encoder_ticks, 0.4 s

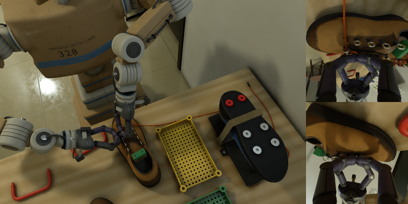R joints 98 32 -92 90 -30 20 -38, 504 -4 80, 14 86 -50, -91 -9 -41, 0, tips 0 -9 130, 0 7 130. L joints 126 9 -108 89 -52 13 2, 501 8 85, 32 -37 -87, 95 13 29, 0, tips 0 9 131, 0 -7 131. Torso joints 301. Base. Camera 802 29 794, -45 15 -88, 42 91 -5
3167,2409,998,3073,1706,2276,1613,0,0,-9,130,0,7,130,3483,2150,822,3058,1454,2192,2070,0,0,9,131,0,-7,131,301,0,0,2048

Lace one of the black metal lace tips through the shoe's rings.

3167,2409,998,3072,1706,2276,1612,0,0,-2,126,0,-4,124,3483,2150,822,3058,1454,2192,2070,0,0,12,130,0,-9,129,301,0,0,2048
